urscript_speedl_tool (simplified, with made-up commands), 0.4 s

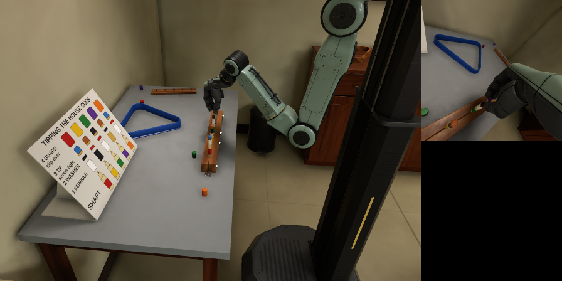R 15 603 1150, -1 100 0, -48 0 88, 11, tips 19 38 148, 29 64 147, 9 72 150, -13 50 69. Base. Camera 767, 0 55 83, 100 -1 0

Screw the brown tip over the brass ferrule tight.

speedl(in_tool([-0.070, 0.075, -0.016, 0.01, 0.00, -0.62]), a=5)
rq_move(227)
set_thumb([0.002, 0.003, 0.000])
set_index([0.001, 0.009, 0.004])
set_middle([0.000, 0.000, 0.000])
set_ring([0.000, -0.002, 0.016])
set_base([0.000, 0.000, 0.000])
